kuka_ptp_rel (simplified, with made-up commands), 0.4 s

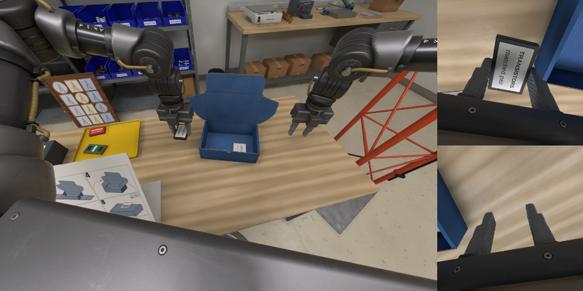R joints 113 27 -117 99 -71 16 -23, 548 -226 136, 3 0 -100, 7 -100 0, 44. L joints 113 31 -114 116 -71 13 -4, 477 223 132, 0 0 -100, 7 -100 0, 49. Torso joints 673. Base. Head 10 54. Camera 123 13 560, 59 10 -80, 17 -98 0

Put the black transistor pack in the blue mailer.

R: PTP_REL {A1 -0.01, A2 -0.06, A3 -0.02, A4 -0.12, A5 -0.01, A6 0.05, A7 -0.06}
L: PTP_REL {A1 -4.24, A2 -15.20, A3 2.97, A4 -10.32, A5 0.54, A6 0.31, A7 6.22}
L: GRIP(39.1)
